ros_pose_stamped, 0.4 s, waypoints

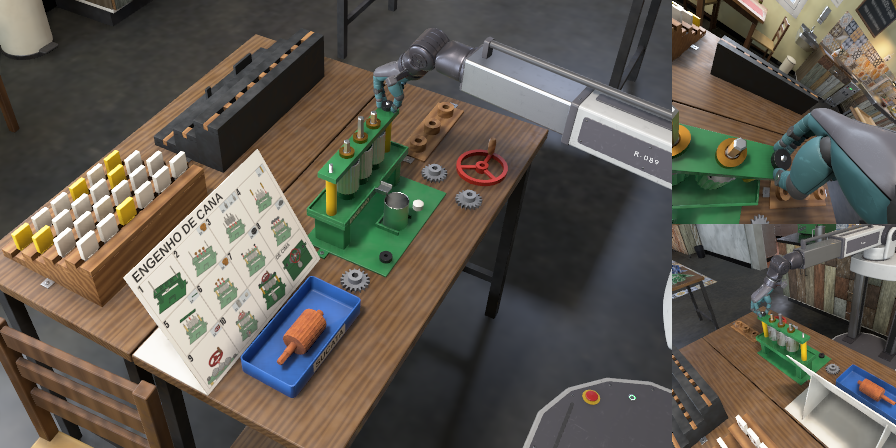R 840 -149 236, 0 0 -100, 90 -44 0, 20, tips 9 29 121, 25 62 123, 7 66 123, -8 28 64, -17 31 57. Base. Camera 215 1208 1324, 35 -62 -70, -87 -49 0
pose: {position: {x: 0.8398, y: -0.1494, z: 0.2356}, orientation: {x: 0.848, y: 0.530, z: 0.000, w: 0.002}}
gripper: {position: 0.0195}
thumb: {thumb_x: 0.0093, thumb_y: 0.0293, thumb_z: 0.1211}
index: {index_x: 0.0250, index_y: 0.0619, index_z: 0.1226}
middle: {middle_x: 0.0073, middle_y: 0.0657, middle_z: 0.1230}
ring: {ring_x: -0.0082, ring_y: 0.0285, ring_z: 0.0641}
little: {little_x: -0.0173, little_y: 0.0312, little_z: 0.0566}
base: {forward: 0.0000, left: 0.0000, turn_left: 0.000}

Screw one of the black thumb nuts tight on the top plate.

pose: {position: {x: 0.8387, y: -0.1514, z: 0.2365}, orientation: {x: 0.890, y: 0.455, z: 0.000, w: 0.002}}
gripper: {position: 0.0044}
thumb: {thumb_x: 0.0258, thumb_y: 0.0554, thumb_z: 0.1099}
index: {index_x: 0.0220, index_y: 0.0487, index_z: 0.1192}
middle: {middle_x: 0.0055, middle_y: 0.0494, middle_z: 0.1161}
ring: {ring_x: -0.0086, ring_y: 0.0285, ring_z: 0.0624}
little: {little_x: -0.0167, little_y: 0.0313, little_z: 0.0573}
